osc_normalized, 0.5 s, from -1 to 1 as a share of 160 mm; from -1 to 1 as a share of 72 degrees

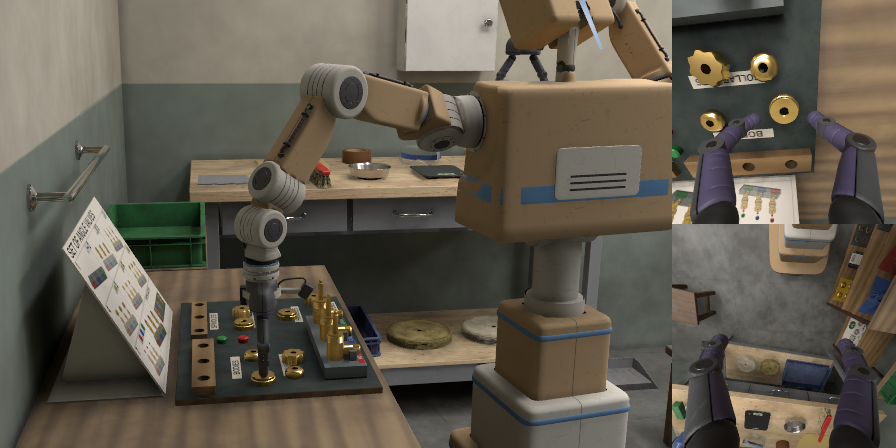R 393 -114 452, 0 0 -100, 0 100 0, 126, tips 0 -74 146, 0 74 147. L -173 682 54, 0 0 -100, -98 19 0, 55, tips 0 36 146, 0 -35 147. Base. Camera -1484 967 609, 93 -29 -23, -30 -95 1

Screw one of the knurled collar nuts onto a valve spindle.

[0.000, 0.000, 0.000, 0.000, 0.000, 0.000, -1.00, 0.000, 0.000, 0.000, 0.000, 0.000, 0.000, -0.002, 0.004, -0.087, 0.000, 0.000, 0.000, 0.13, 0.000, 0.000, 0.000, 0.000, 0.000, 0.000, 0.000, 0.000, 0.000]
